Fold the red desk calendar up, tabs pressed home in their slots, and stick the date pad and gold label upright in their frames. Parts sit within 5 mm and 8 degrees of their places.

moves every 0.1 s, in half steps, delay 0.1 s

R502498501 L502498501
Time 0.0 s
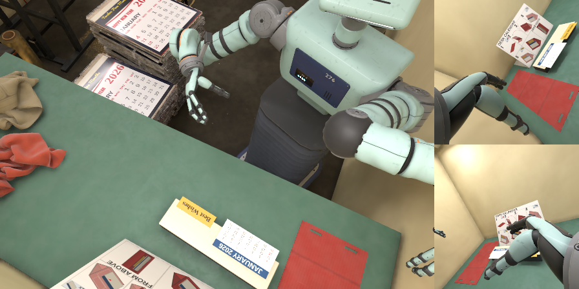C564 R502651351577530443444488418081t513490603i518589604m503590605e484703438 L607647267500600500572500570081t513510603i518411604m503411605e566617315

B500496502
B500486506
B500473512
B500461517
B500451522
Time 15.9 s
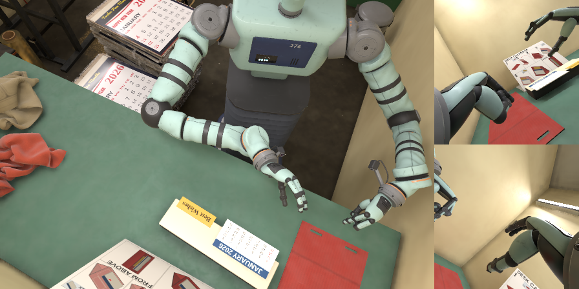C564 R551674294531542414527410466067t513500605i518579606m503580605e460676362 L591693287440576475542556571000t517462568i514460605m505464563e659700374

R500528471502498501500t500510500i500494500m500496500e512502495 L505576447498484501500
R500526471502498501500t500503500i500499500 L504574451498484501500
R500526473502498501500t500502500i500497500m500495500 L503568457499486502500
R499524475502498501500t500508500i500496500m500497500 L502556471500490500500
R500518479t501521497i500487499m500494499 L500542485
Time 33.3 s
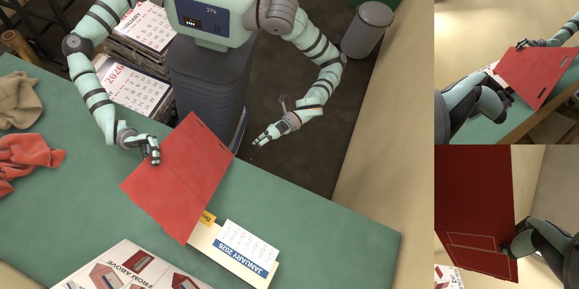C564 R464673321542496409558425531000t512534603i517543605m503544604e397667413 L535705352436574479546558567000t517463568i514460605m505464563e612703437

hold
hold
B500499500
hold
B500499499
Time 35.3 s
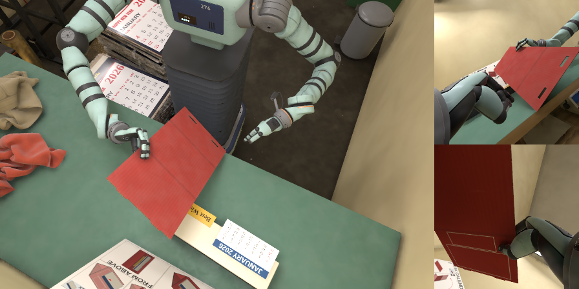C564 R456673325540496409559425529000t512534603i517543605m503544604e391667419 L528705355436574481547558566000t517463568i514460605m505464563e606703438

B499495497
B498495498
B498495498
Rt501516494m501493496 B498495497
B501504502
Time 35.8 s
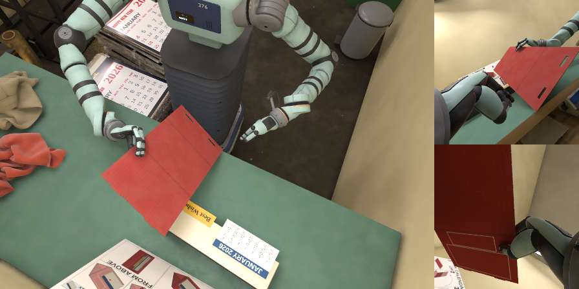C564 R453673327540496408559425529000t512534603i517543605m503544604e388667421 L525705357436574481548558566000t517463568i514460605m505464563e604703439

B503512507
B503511506
hold
hold
hold
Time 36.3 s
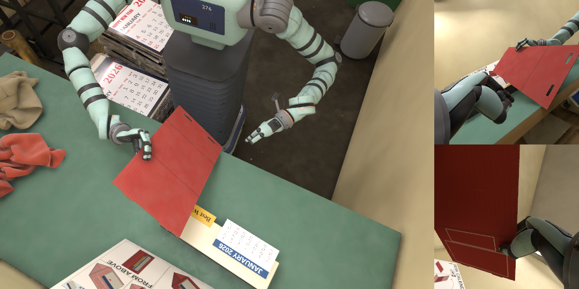C564 R458673324541497409559425529000t512533604i517543605m505544604e392667418 L530706354436574481547558567000t517463568i514460605m505464563e607703438

hold
hold
hold
hold
hold
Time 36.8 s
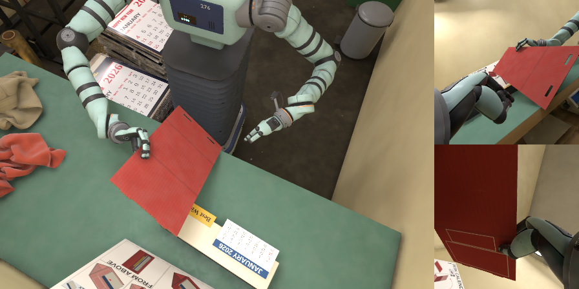C564 R457673325541496409559425529000t512533604i517543605m505544604e392667418 L529705355436574480547558566000t517463568i514460605m505464563e607703438

Rt502517492
hold
hold
hold
hold
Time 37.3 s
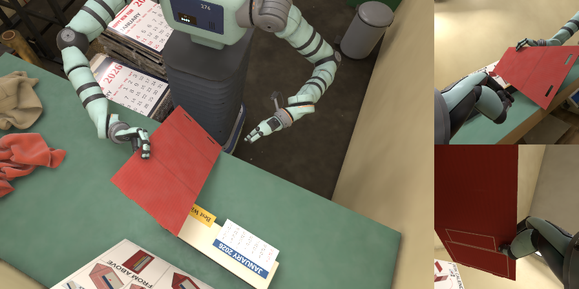C564 R457673325541496409559425529000t512533603i517543605m505544604e391667418 L529705355436574480547558566000t517463568i514460605m505464563e607703438

hold
hold
B501502501
B501504502
B502505503
B502504502
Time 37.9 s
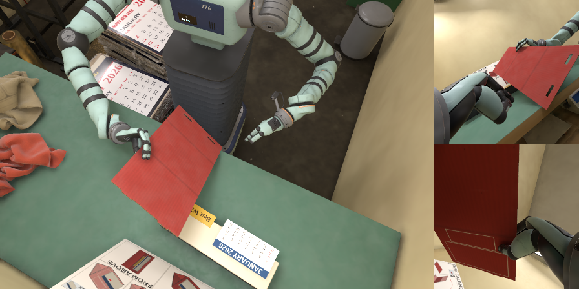C564 R458673324541496409559425530000t512533603i517543605m505544604e392667418 L530705355436574480547558566000t517463568i514460605m505464563e608703438

L496496505500502500500 B499499499
L483490520501512496500
Rt503517493 L469480539502522492500
L464478541503528490500
L465480540505530491500
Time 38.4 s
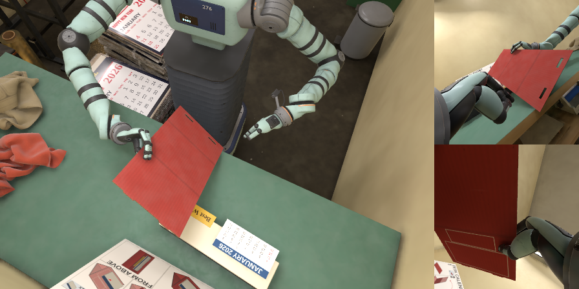C564 R458673325541496409559425530000t512533603i517543605m505544604e392667417 L527704359437576486554556563000t517463568i514460605m505464563e610700436

L464480543505532491500
L460478549505534491500
L460476550505534489500
L460476550505534489500
L458476548505534491500
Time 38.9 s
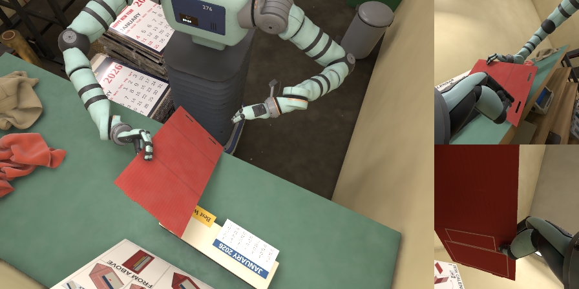C564 R458673324541496409559425530000t512533603i517543605m505544604e393667417 L517699371444582508575547545000t517463568i514460605m505464563e613691424

L458478548505534491500
L458478548505532491500
L461478547505532491500
L467480540504528493500
L474484530504520495500
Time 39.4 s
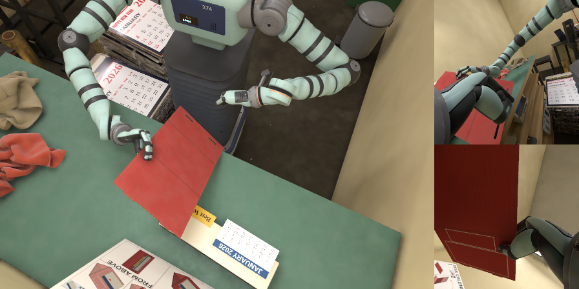C564 R458673324541496409559425530000t512533603i517543605m505544604e393667417 L507694385457586528590538521000t517463568i514460605m505464563e609683408

L487490517
L496494507
L499496504500502500500
hold
hold
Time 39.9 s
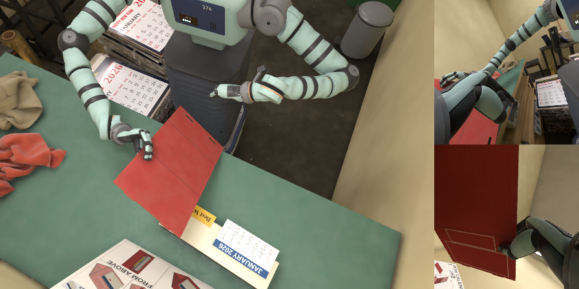C564 R458673324541496409559425530000t512533603i517543605m505544604e393667417 L503692389462587533593535513000t517463568i514460605m505464563e606682402

hold
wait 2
B500500498
B499500496
B498500494
B498501492
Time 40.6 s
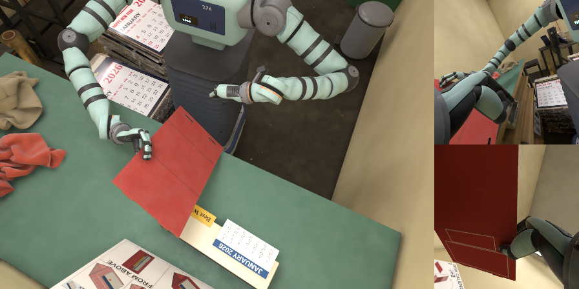C564 R457673324540496409559425529000t512533603i517543605m505544604e392667418 L503692388462587533593535513000t517463568i514460605m505464563e606682402

B497501490
B497501488
B497501486
B496501485
B496501485
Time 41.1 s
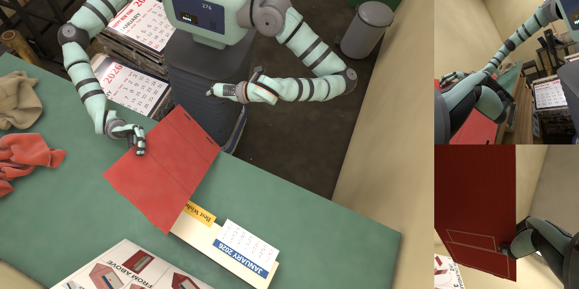C564 R452673327537496407560425527000t512533603i517543605m505544604e391667424 L500692390464587535593535509000t517463568i514460605m505464563e604682398

B496501484
B495501483
B495501483
B496501483
B496501484
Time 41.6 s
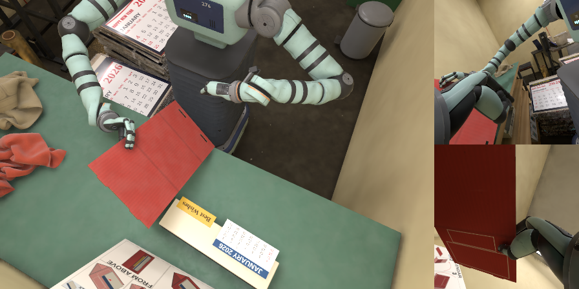C564 R444673333531496405562425523000t512533603i517543605m505543604e389667433 L496692392466587537593535503000t517463568i514460605m505464563e600682394

B496501484
B496501485
B496501486
B496501487
B497501489
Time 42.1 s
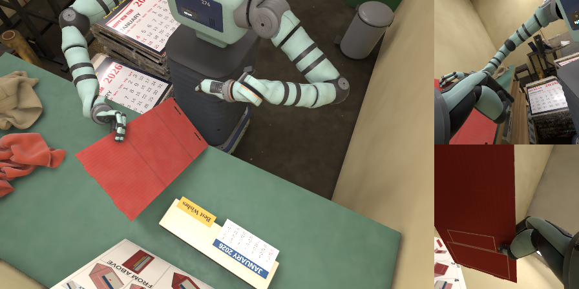C564 R437673338525496403563425519000t512533603i517543605m505543603e388667441 L492692394468587539593535497000t517463568i514460605m505464563e596682390

B498501490
B498500492
B498500494
B499500496
hold
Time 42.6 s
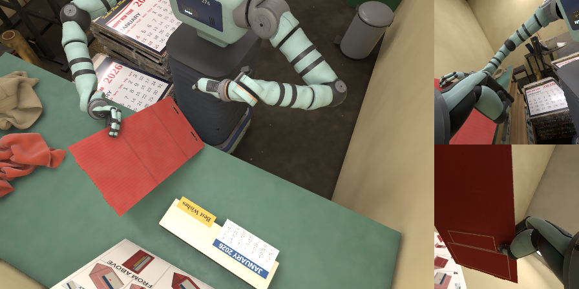C564 R433673341522496402563425517000t512533603i517543605m505543603e388667446 L490692395470587540593535494000t517463568i514460605m505464563e594682388

hold
B499501499
B499501497
B499500496
B499500495
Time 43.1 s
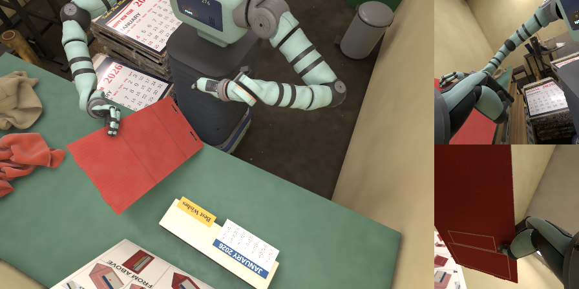C564 R432673342521496402564425517000t512533603i517543605m505543603e388667447 L490692395470587540593535493000t517463568i514460605m505464563e593682387

B499500494
B498500493
B498501493
B498501492
B498501492
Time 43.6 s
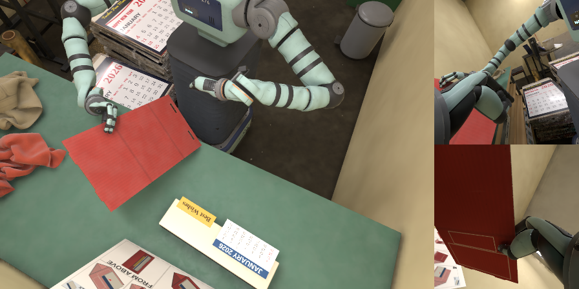C564 R429673344519496402564425515000t512533603i517543605m505543603e387667450 L488692396471587541593535491000t517463568i514460605m505464563e592682385

B498501492
B498500492
B498500492
B498501492
B498501493
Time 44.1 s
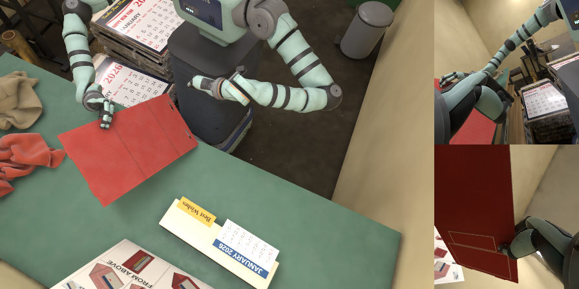C564 R426673347516496401564425513000t512533603i517543605m505543603e387667454 L486692397472587542593535488000t517463568i514460605m505464563e589682384

B498500494
B498500495
Rt504517493 B499500496
B499500497
hold
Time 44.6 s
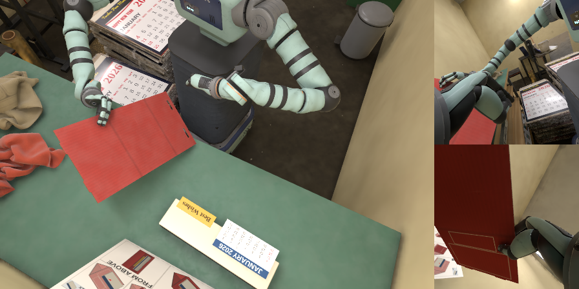C564 R424673350513496401565425512000t513533603i517543605m505543603e387667458 L485692399473587542592535486000t517463568i514460605m505464563e588682382

hold
hold
hold
R501500502510504495500 L508500481506494500500
R503502503518508489500 L514504460512486502500
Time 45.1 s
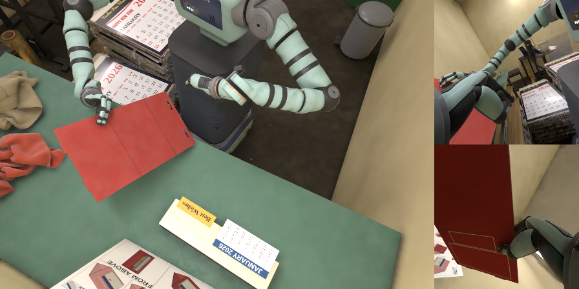C564 R424673350513497401564424511000t513533603i517543605m505543603e387667458 L485692398473586543593536487000t517463568i514460605m505464563e588682382

R503504503521510487500 L517506451516484501500
R503504503522510488500 L518506447516482501500
R504504501522510488500 L519506445516482501500
R501504502523510486500 L519506445519482499500
R501504502523510486500i499485492 L519506445519482499500
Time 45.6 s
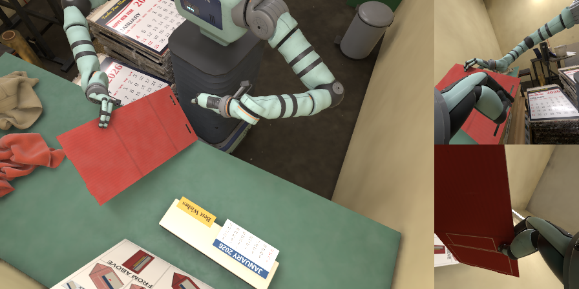C564 R424676349504517402555417488000t512533603i517542604m505544604e385667461 L490694383465578551593537508000t517463568i514460605m505464563e593684388

R503506503522510488500 L519506445516482501500
R504504501522510488500 L519506445516480501500
R504502501522510488500i498488494 L519506445516480501500
R504504501522510488500 L519506445516482501500
R501504502523512486500i498489495m499493496 L519506445516482501500
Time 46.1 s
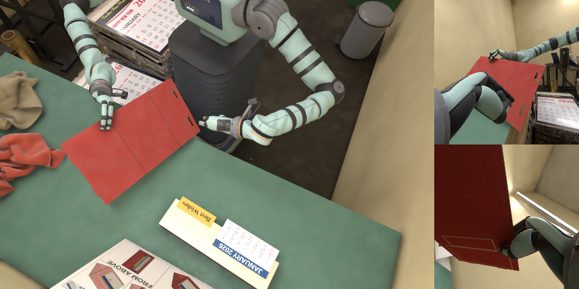C564 R425679349498538408543417465000t512532603i520541604m505544604e384667463 L495696367454568557589535530000t517463568i514460605m505464563e594685390

R501504502521512487500t504519491i496491495m499492495e502460488 L519506445516482501500
R501504502520510489500t505523489i496488494m500491495 L518506447517482499500
R499500502513506491500t506525487i498482489m501493496 L516504455515482500500
R499498502t506526487i499478487 L513502464512486502500e492512500
Rt505519491i498484491 L508500481506492500500e490514499
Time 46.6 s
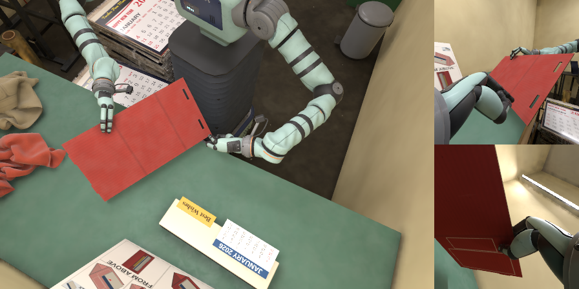C564 R425681349496553415531420449000t512533603i518542604m504545603e384658461 L500698352444558559582529549000t517463568i514460605m505464563e594686390

Rt505516493i498487493m500494497 Le494506498
hold
Rt505517493i498488494 L499496504
Ri497490495
hold
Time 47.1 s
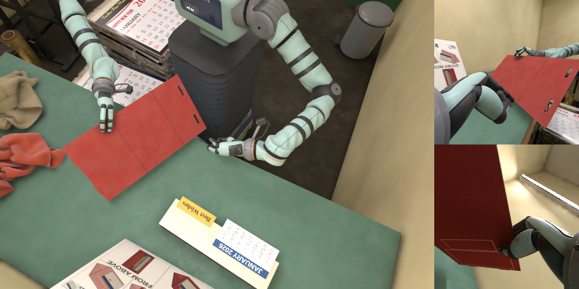C564 R425681349496553415531420449000t512532603i520541604m503545604e384658461 L500699351443558559581528552000t517463568i514460605m505464563e593688390

R501496504i498488494
Ri501483491
hold
Ri499486493m501495498
hold
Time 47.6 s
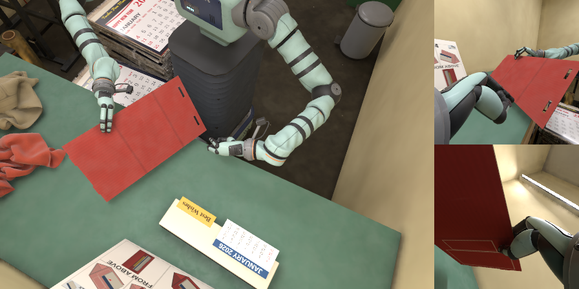C564 R425681349496553415531420449000t511532603i517541604m503544604e384658461 L500699351443558559581528551000t517463568i514460605m505464563e593688390

Rt506519492i499488494
R501496504i498489494m500493496e502520501
Re501556511
Re506582514
R499496504500500500500t506522490i496491495e513584512
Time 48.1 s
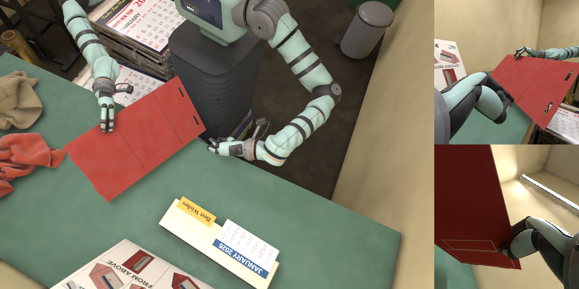C564 R426681349496553415531420448000t512532604i521540604m503545604e384663462 L500699351443558559581528551000t517463568i514460605m505464563e593688390

Rt506525488m501492496e518580510
Rt507528485i495489494m501491495e523574507
Ri495487493e528568504
Rt507528486i495482491m501489494e532562504
Rt507527486i497477487e535560500
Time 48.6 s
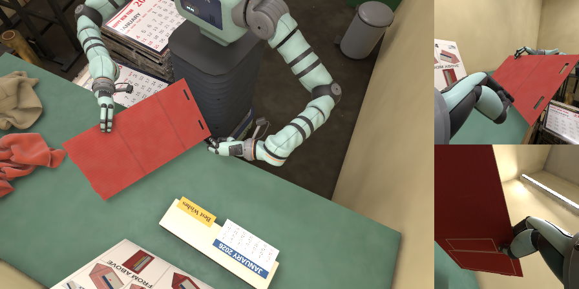C564 R425681349496553416531420448000t513534603i517543605m503545604e388683465 L500699351443558559581528551000t517463568i514460605m505464563e593688390

Re538558499
Ri497478487m500488494e543556496
Re550554494
Rm499487493e559554493
R501496502m498486491e570552490
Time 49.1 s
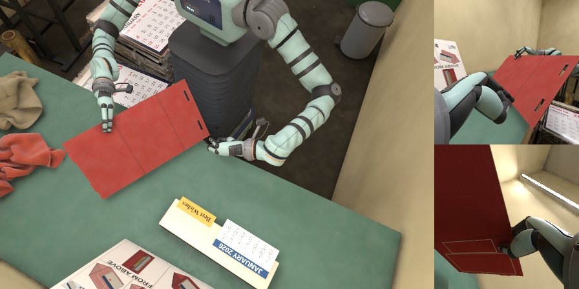C564 R425681349496553416531420448000t513533604i518542605m506544604e399699465 L500699351443558559581528551000t517463568i514460605m505464563e593688390

Re579548486
Rt506528485m499487492e558532488
Rm500489493
hold
Rt506523489i498482490m501493496
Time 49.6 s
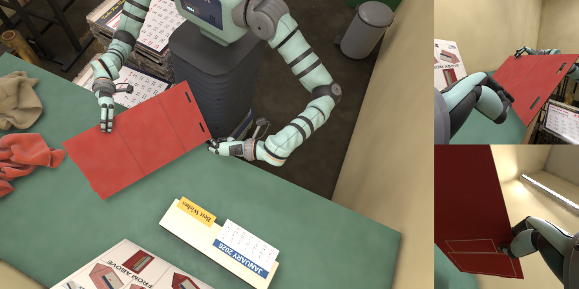C564 R425681349496553415532420448000t512533604i518542605m502543604e413709463 L500699351443558559581528551000t517463568i514460605m505464563e593688390

Rt506519492i498485492m502497499
R496502499498498499500
R486516490497496497500m501494497e468478503
R475530480498494493500e449464503 L492500500
R470536476497494491500i498487493m501493496e440452499 L478506491
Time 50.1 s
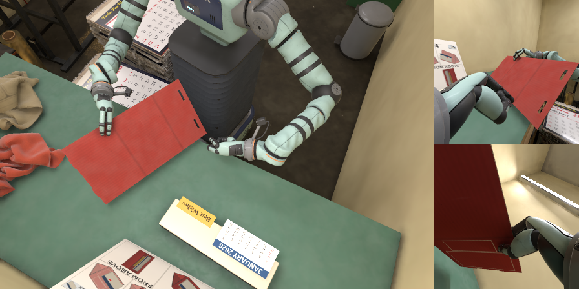C564 R424684347498552415531419450000t512532604i518541605m503545604e410707463 L500699351443558559581528551000t517463568i514460605m505464563e593688390

R468540474497492491500t506523489i497485492m501492496e431432494 L465510483500502500500
R470540474497492491500t506522490e424394481 L460512480
R461540476497496491500t506525488i498482490m501491495 L458512479
R456538478497496491500t507528485i497481489 L458512479
R463534478497494491500t507529484m501490494 L460514480
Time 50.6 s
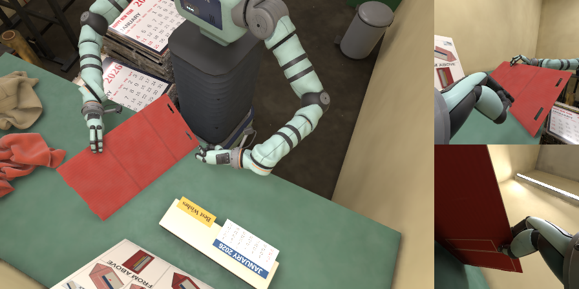C564 R415696339508549413526415455000t512532604i518541605m503544604e394685460 L490703345444557560582528550000t517463568i514460605m505464563e584691385

R473534479498492493500t507526486i497482490m501491495 L460514480498500499500
R479534481500494494500t507529484i497480488 L461516484
R488532486500496494500m503493497 L465518491500500500500
R494530492499498496500 L471522498
R495528494499500498500m502493496 L480526504
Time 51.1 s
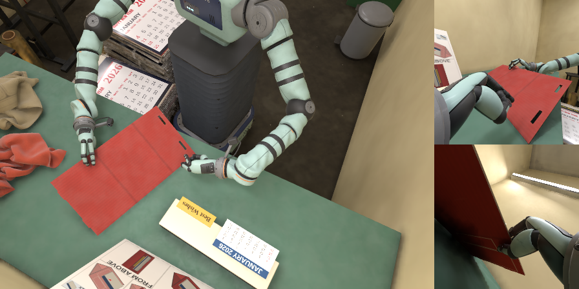C564 R408706333516546413523412458000t513532604i518541605m503543604e402678448 L480708340444557560582528550000t517463568i514460605m505464563e572695379

R499518498499500498500t506528485i497481489m501492495 L484526510
R503504503500500500500 L486524511
Rt506530483i497480488 L489518509
Rt504525488i498483491
Rt504521491i498486493m499494497 L497498503
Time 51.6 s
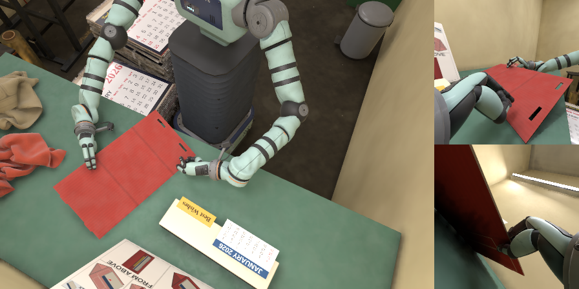C564 R408710331517545412523412459000t514532604i518541605m505542603e415682442 L476715342444557560582528550000t517463568i514460605m505464563e568699380

R502496507500500500500
Ri498485492
Rm500496498
hold
Rt504522490i497487493
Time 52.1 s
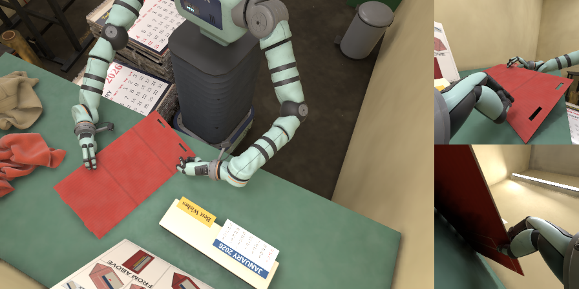C564 R408710331517545412523412459000t514531604i519541605m503542603e415682442 L476715341444557560582528550000t517463568i514460605m505464563e568699380

hold
R502496509
hold
Rt503524489
Rt503522490i496488494
hold
R502496507i496488494
Rt504527486i495485492m500495497e498500499 L501498504
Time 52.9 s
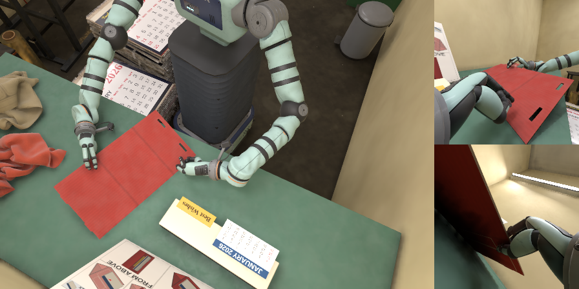C564 R408710332517545412523412459000t514531604i521541605m503542603e415682442 L476715341444557560582528550000t517463568i514460605m505464563e568699380

Rt504526487m500495498 L500508508500504500500
Rt503522490i497485493m501496498 L498518512498508499500
R501494511 L499520510498508499500
R502492515t504521490i498485492m501496498 L500518506
R501492517t504525488i497483491m500494497 L499514504
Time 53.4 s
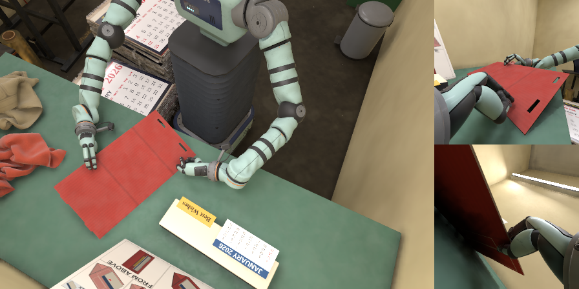C564 R408710332517545412523412459000t513532604i519542605m504543603e412681443 L476720343447558562584528546000t517463568i514460605m505464563e567700381

R501492517t504528485i497481489m500493496 L499512504
R504492516t505531483i497479488m500493496 L501510504
R504492514t505529485i497480489m501494497 L501516504
R503494511t504522490i498485492m501497499 L499522502
R503494509t505525488i498483491m501496498 L499526502
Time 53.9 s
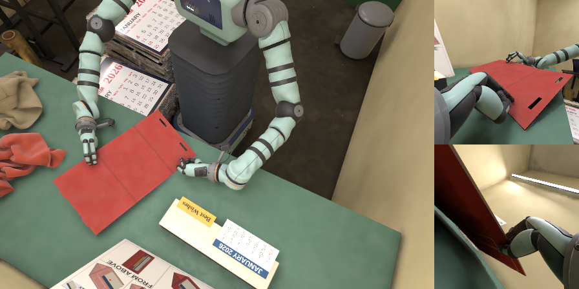C564 R408709335517545412523411459000t513532604i518542605m504543603e404680447 L476722343446557562584529546000t517463568i515460604m505464563e565702381

Rt505529485i497481489m500494497 L501526502
Rt505532482i497479488m500493496
Li499498501
Rt505531483
Rt504526488i498483491m500494498
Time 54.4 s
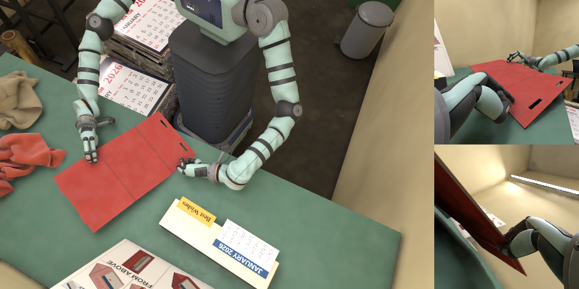C564 R408708337517544412522411460000t513532604i518542605m504543603e402680449 L476722343446557562584529546000t517463568i515460605m505464563e565702381

Rt501510496i499493497m500498499 Li498499500
Rt500499500i500501500m500501500
hold
Rt501500500i500502500m500502500 Li499500500
Rt501500500i500502500m500503500
Rt501498499i500506499m500506500 Li499500500
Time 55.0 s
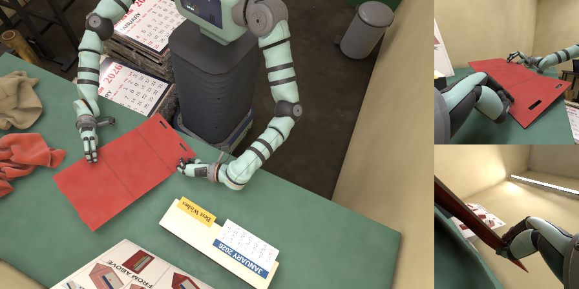C564 R408708337517544412523411460005t512526605i518544605m503545603e402680449 L476722343446557562584529546000t517463568i515460605m505464563e564702381

Rt501493499i500516500m500513501 Li498499500
Rt500493499i500517499m501514501
R501496498i500510500m501512501
Rt500498500i500501501m500503501 Li498498501
R503490503499502502500m500498501
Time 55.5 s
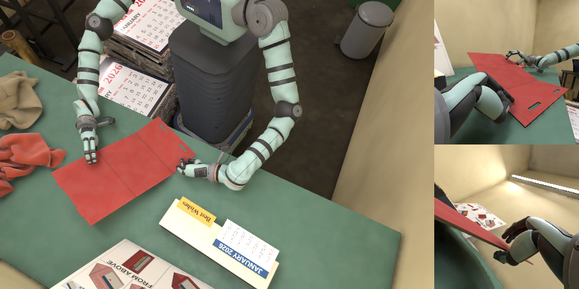C564 R409708336517545412523411460030t513517604i518560604m504560604e402679449 L476723343446557562584529546000t517463568i515460604m505464563e564703382

R505480506497504503500t500501500
R506474508495506503500t500502500
R508474509493506502500t501503500 Li499500500
R508476509493506502500t501504500 Li498499500
R506476508495506503500t501504500 Li499500500
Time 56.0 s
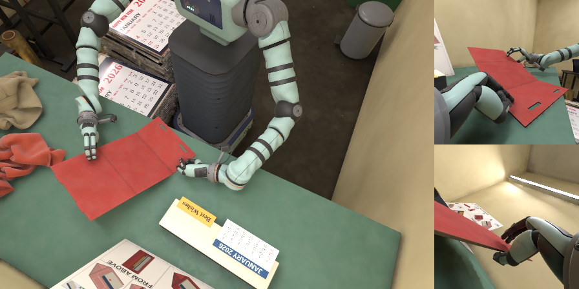C564 R410704338512542410523410462030t512516604i518558606m504558605e397680453 L476723343446557562584529546000t517463568i514459605m505464563e564703382

R506478508494506505500t501504500
R506478508494504505500t500504500 Li498498500
R505486506496502501500 Li498499500
Li498498500
R502498499500500500500t500503500 Li498497501
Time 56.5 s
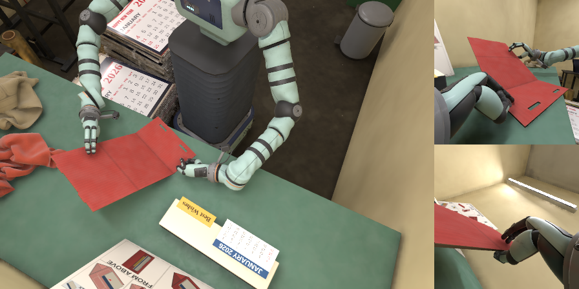C564 R411698340507537407524409465027t513519604i518558606m504558605e394682457 L476723343446557562584529546000t517463568i514460604m505464563e564703382

hold
Rt501500500i500502500m500502500
R502486494500498500500t501493500i500508500m499509500 Li498498500
R503470490501494498500t501486500i500513500m499514500
R505460489501492498500t501479499i500516500m500516500
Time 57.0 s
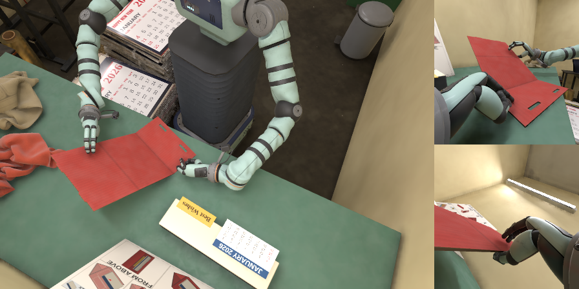C564 R411696340509537407524409466037t513514605i518563606m503564606e394682457 L476723343446557562584529546000t517463568i514459605m505464563e564703382

R507454490499490498500t501476498i500517500m500516500 L501520502i498496501
R511446493499490498500t501478496i500514500m500514500 Li497495501
R511442497501492498500t501486495 Li499500500
R510438501501492498500t502496498 Li497496501
R512434502499492498500t502502500 Li499501500
